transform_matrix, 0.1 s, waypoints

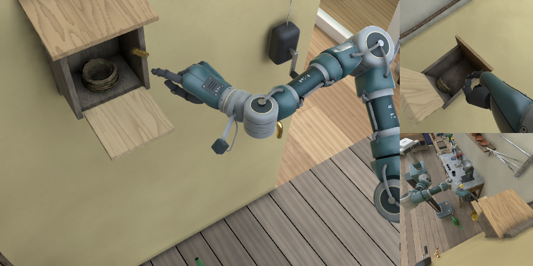R 366 -624 1487, 16 -77 -62, 40 -53 75, 0, tips 33 78 95, 29 110 121, 5 40 64, -10 38 58, -22 37 54. Camera 723 51 2320, -32 -51 -80, -85 53 0
matrix: 0.905 0.397 0.156 0.366 0.364 -0.529 -0.767 -0.624 -0.222 0.750 -0.623 1.487; gripper: 0.000; thumb: 0.033 0.078 0.095; index: 0.029 0.110 0.121; middle: 0.005 0.040 0.064; ring: -0.010 0.038 0.058; little: -0.022 0.037 0.054

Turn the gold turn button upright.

matrix: 0.932 0.337 0.130 0.363 0.299 -0.517 -0.802 -0.632 -0.203 0.787 -0.583 1.479; thumb: 0.033 0.078 0.094; index: 0.028 0.110 0.121
